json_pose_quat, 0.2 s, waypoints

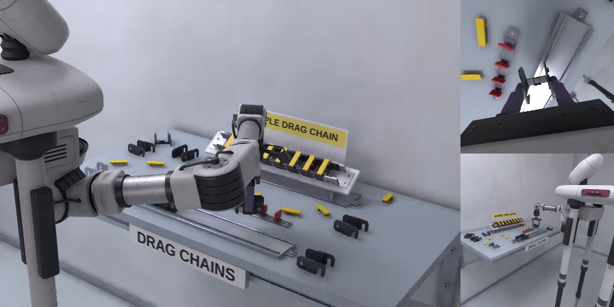R 720 -89 932, 1 -1 -100, -68 -74 0, 53. Base. Camera -379 -1183 1674, 64 68 -37, 74 -67 4
{"arm": {"position": [0.720, -0.089, 0.932], "rotation": [0.002, 0.932, -0.363, 0.007], "gripper": 0.053}, "base": [0.000, 0.000, 0.000]}

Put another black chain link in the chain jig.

{"arm": {"position": [0.674, 0.017, 0.932], "rotation": [0.002, 0.828, -0.560, 0.000], "gripper": 0.042}}
